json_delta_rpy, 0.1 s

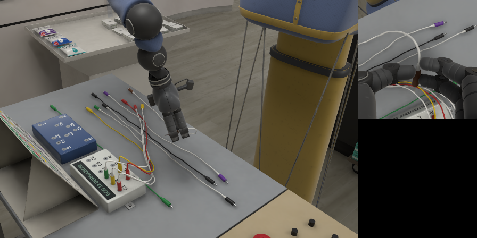R 620 -44 147, -25 17 -95, 58 81 -1, 4, tips 0 -14 158, 15 12 160, -15 13 160. Base. Camera 1382 607 836, -64 -55 -54, -67 75 3

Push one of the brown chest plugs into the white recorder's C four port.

{"arm": {"position": {"x": 18.0, "y": -10.6, "z": 3.1}, "rotation": {"roll": 2.8, "pitch": 2.6, "yaw": -7.8}, "grip": 0.00}}
